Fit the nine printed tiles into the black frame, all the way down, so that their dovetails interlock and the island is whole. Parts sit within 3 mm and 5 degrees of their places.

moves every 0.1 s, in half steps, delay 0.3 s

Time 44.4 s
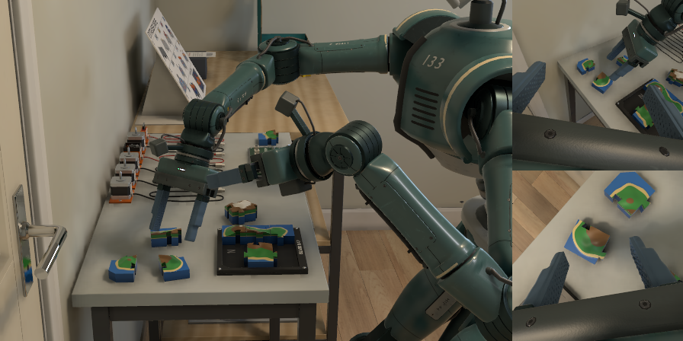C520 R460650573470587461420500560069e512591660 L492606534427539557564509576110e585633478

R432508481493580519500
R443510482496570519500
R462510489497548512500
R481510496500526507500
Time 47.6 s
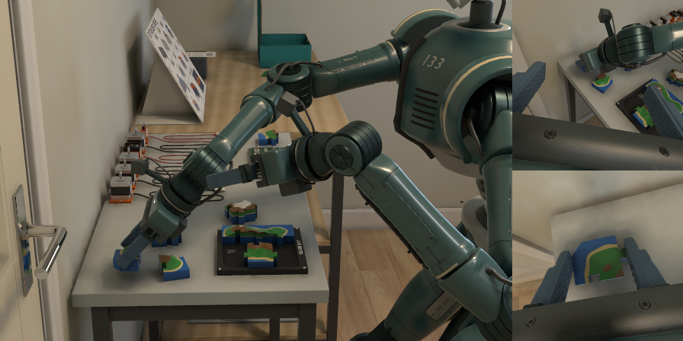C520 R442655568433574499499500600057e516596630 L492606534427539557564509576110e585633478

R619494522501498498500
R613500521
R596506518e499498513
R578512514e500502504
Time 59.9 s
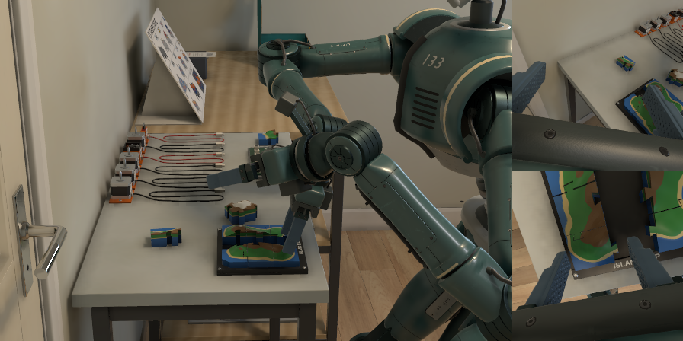C520 R513655579470595500503501600063e512590651 L492606534427539557564509576110e585633478

R498496625492576486500e533504620
R498498625491576488500
R498500620490574489500
R498506620490574489500
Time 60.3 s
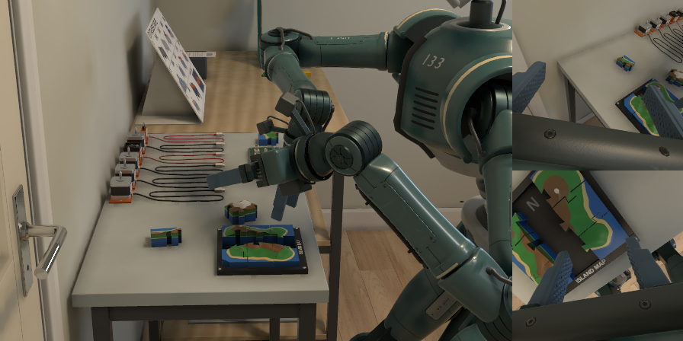C520 R513650602482598509549501587061e514588671 L492606534427539557564509576110e585633478

R499510616489572491500
R498512606490566494500
R499516588490554497500
R496516565494542499500
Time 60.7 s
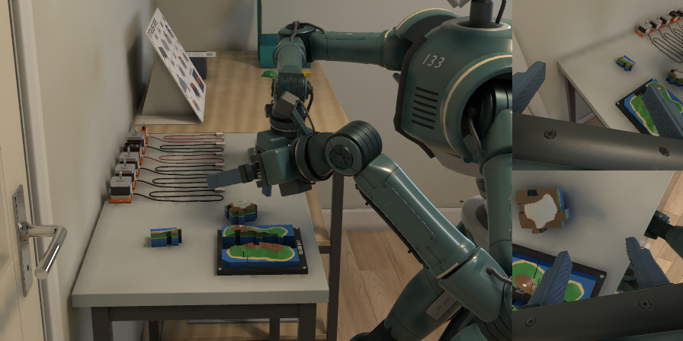C520 R512650628495600507587501549061e526590698 L492606534427539557564509576110e585633478

R497516540496526500500
R498514520498512499500
hold
hold
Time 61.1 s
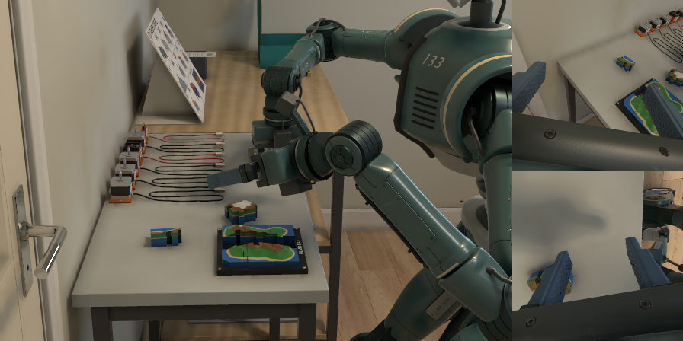C520 R512653647500600501599500510061e542591714 L492606534427539557564509576110e585633478

R500500500
hold
hold
B500498500
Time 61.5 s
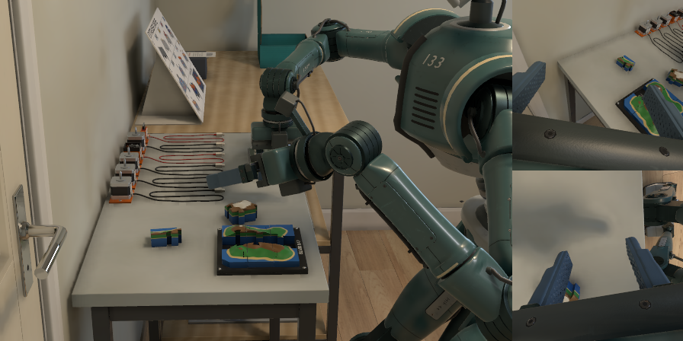C520 R511655649500600500600500505061e544592716 L492606534427539557564509576110e585633478

B500495500
B500491500
B500487500
B500484500
B500481500
B500478500
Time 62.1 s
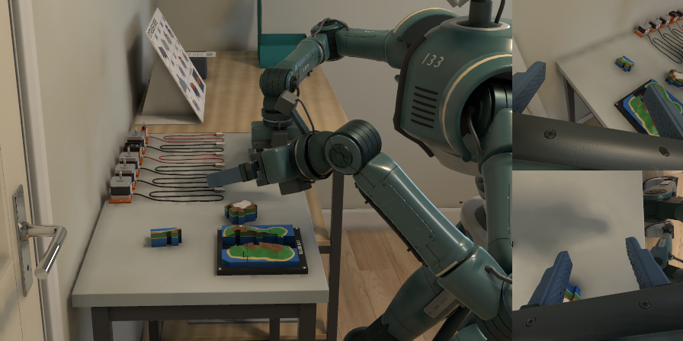C520 R511655651500600500600500505061e544592718 L491606535427539557564509576110e585633480

B500475500
B500472500
B500470500
B500468500
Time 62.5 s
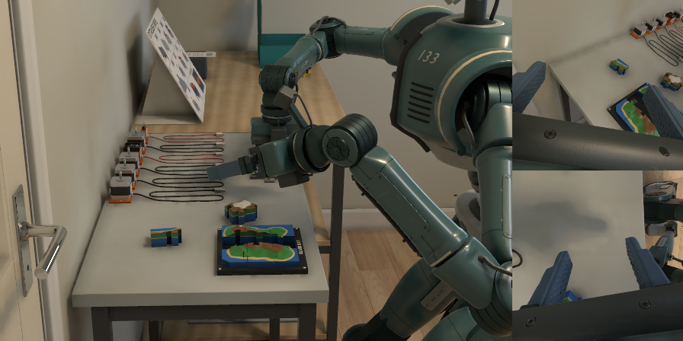C520 R511655659500600500600500505061e544592725 L491606543427539557564509576110e584633488

B500466499
B500464499
B500462500
B500462500
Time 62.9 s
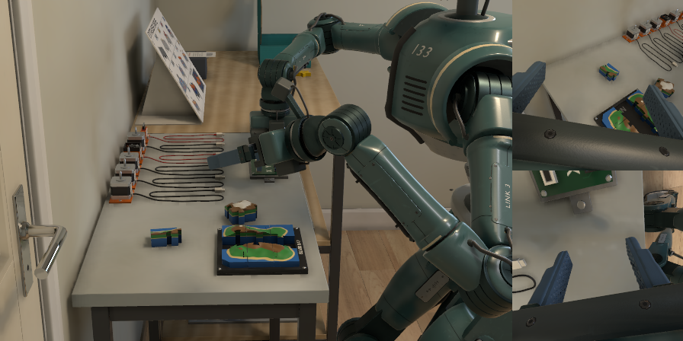C520 R510655671500600500600500505061e543592738 L491606555427539557564509576110e584633500

B500461500
B500460500
B500459500
B500460500
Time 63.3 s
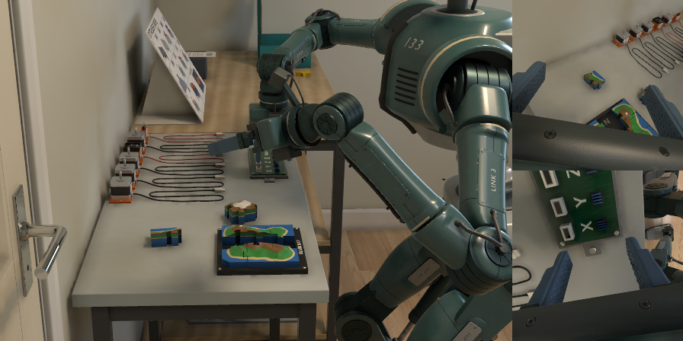C520 R510655685500600500600500505061e543592754 L490606569427539557564509576110e583633516

B500460500
B500460500
B500461500
B500462500
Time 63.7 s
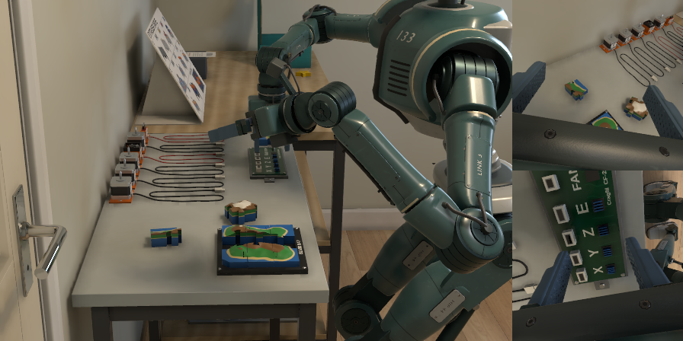C520 R509655704500600500600500505061e542592771 L489606588427539557564509576110e582633533

B500464500
B500466499
B500468499
B500470500
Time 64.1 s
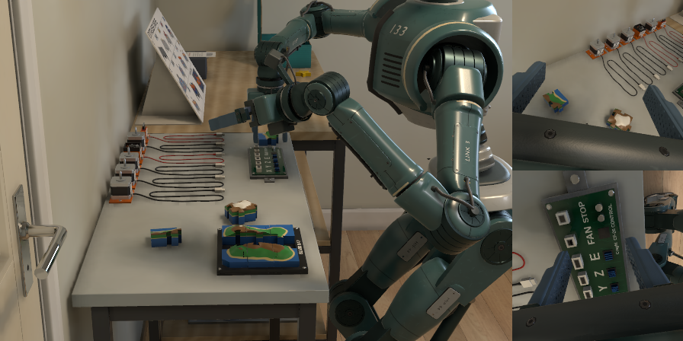C520 R508655721500600500600500505061e542592787 L489606605427539557564509576110e582633549

B500472500
B500474500
B500477500
B500480500
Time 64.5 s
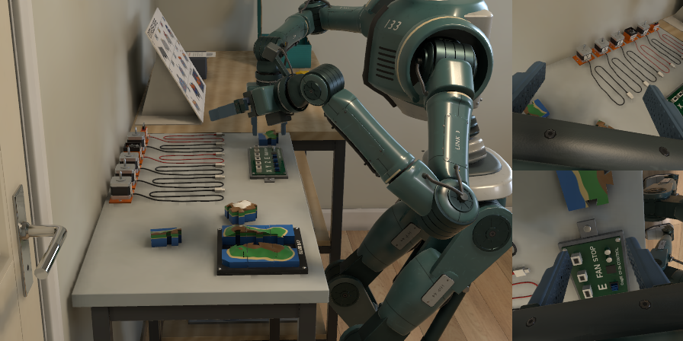C520 R508655735500600500600500505061e541592801 L488606619427539557565509576110e581633563

B500484500
B500487500
B500490500
B499493500
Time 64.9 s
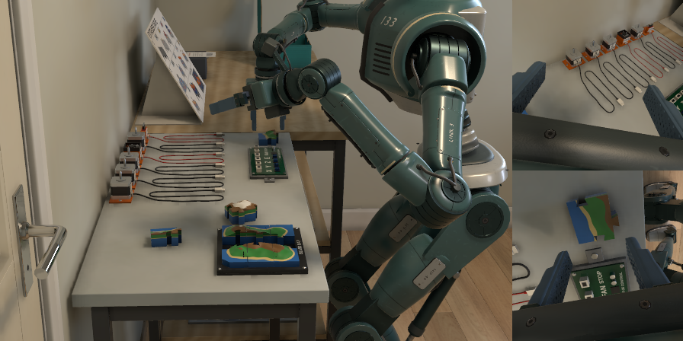C520 R508655745500600500600500505061e541592811 L488606629427539557565509576110e581633573

hold
hold
hold
hold
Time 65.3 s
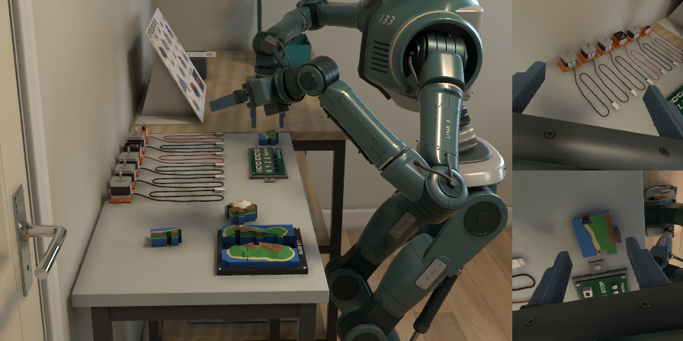C520 R507655749500600500600500505061e541592815 L487606633427539557565509576110e581633577

hold
R501510498500502500500
R501524498500504500500
R503536499
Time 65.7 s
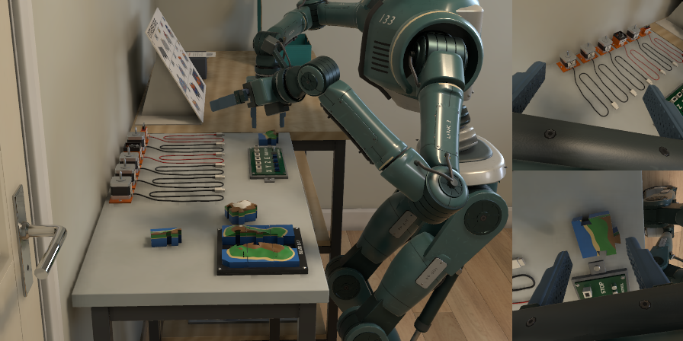C520 R508655749500600500600500505061e541592815 L488606633427539557565509576110e581633577

R503540499
R501534498
R500522500
hold
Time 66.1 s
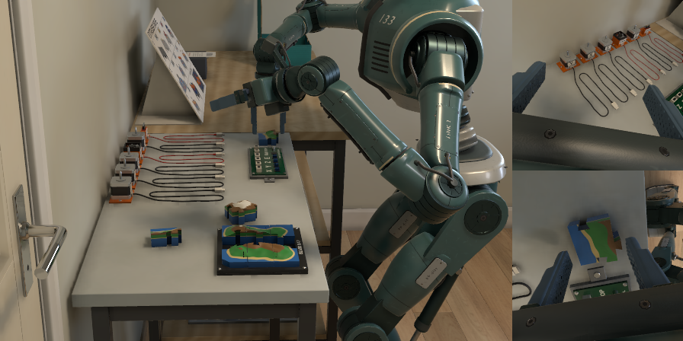C520 R508660749500600500600500503061e541594815 L488606633427539557565509576110e581633577

hold
R500500500500500500481
hold
hold
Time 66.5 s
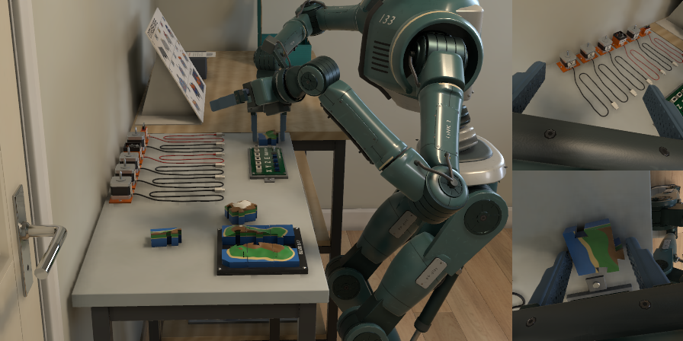C520 R508664749500600500600500503061e541596815 L488606633427539557565509576110e581633577

hold
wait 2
R500492500
R499482497500496500500
R499466486500478500500
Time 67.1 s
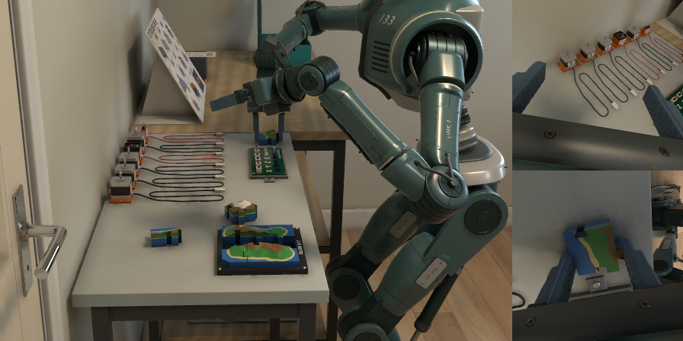C520 R508664749500600500600500503051e541596815 L488606633427539557565509576110e581633577

R499454471500458500500
R498458460500440500500
R498466452498426499500e462484470
R500476449498420499500
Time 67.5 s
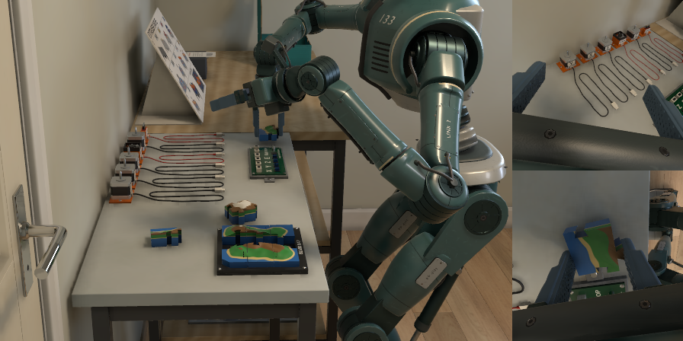C520 R508659747500600500599500513051e540595814 L488606633427539557565509576110e581633577

R499482446498420499500
R499486446499420502500
R498488448499420502500
R498490448500420500500
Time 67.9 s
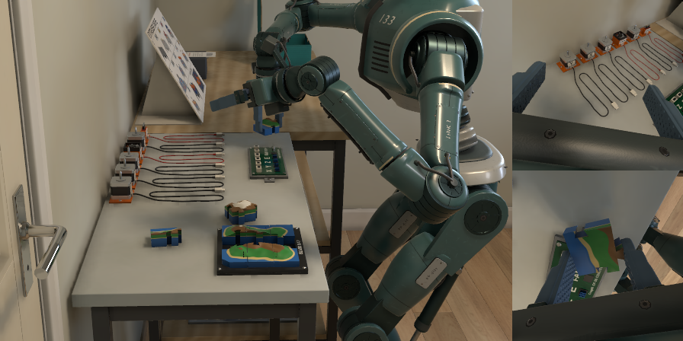C520 R508653738501600500583499556051e532592809 L488606633427539557565509576110e581633577

R499490446498420499500
R501492447498420499500e467488455
R500494449499420502500
R500496449500420500500
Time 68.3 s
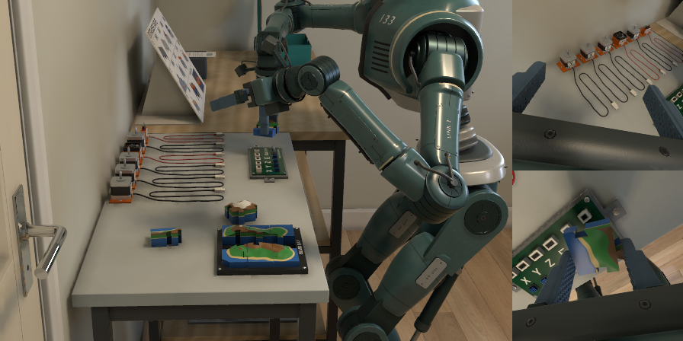C520 R508650726500600500532500595051e524591800 L488606633427539557564509576110e581633577

R498496448498418499500
R498498448498420499500
R498500448497422501500
R499500446499420502500
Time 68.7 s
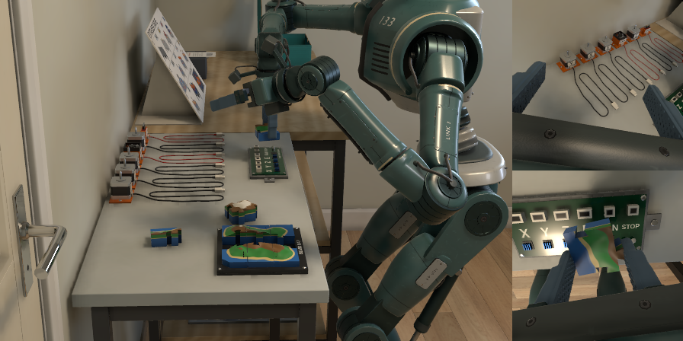C520 R508649715500600500474500596051e518590790 L488606633427539557564509576110e580633577

R501502447500420500500
R500504449500420500500
R500506449498420499500
R500508449498422499500
